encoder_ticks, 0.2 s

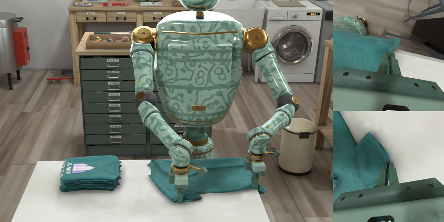R joints 56 3 -66 40 76 -87 -31, 535 -95 794, 0 0 -100, 100 1 0, 6. L joints 35 29 -52 84 73 -102 -16, 439 206 794, 0 0 -100, 100 4 0, 6. Torso joints 405. Base. Camera 2086 -177 1803, -92 2 -38, 2 100 1
2690,2081,1293,2498,2912,1057,1697,6,2448,2378,1453,3002,2882,886,1862,6,405,0,0,2048

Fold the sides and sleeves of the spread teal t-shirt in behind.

2687,2082,1291,2501,2910,1059,1698,1,2447,2377,1450,3001,2878,884,1865,1,405,0,0,2048
